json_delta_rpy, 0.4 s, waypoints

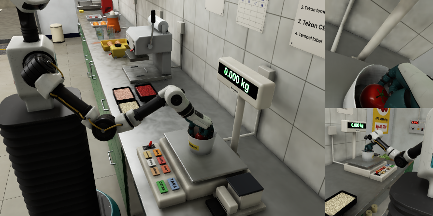R 604 -448 154, 5 -2 -100, 91 -41 5, 35, tips 15 12 124, 15 79 125, 7 45 63, -10 42 57, -22 42 52. Camera 154 -1272 819, 28 82 -49, 95 -32 0

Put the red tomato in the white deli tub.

{"arm": {"position": {"x": 0.6, "y": -0.2, "z": -13.4}, "rotation": {"roll": 0.0, "pitch": -0.1, "yaw": 0.0}, "grip": 0.20, "thumb": {"thumb_x": 0.1, "thumb_y": 7.0, "thumb_z": -0.8}, "index": {"index_x": -0.1, "index_y": -6.6, "index_z": -0.7}, "middle": {"middle_x": 0.0, "middle_y": 0.0, "middle_z": -0.1}, "ring": {"ring_x": -0.2, "ring_y": -0.6, "ring_z": -0.5}, "little": {"little_x": 0.5, "little_y": -0.4, "little_z": 0.1}}}
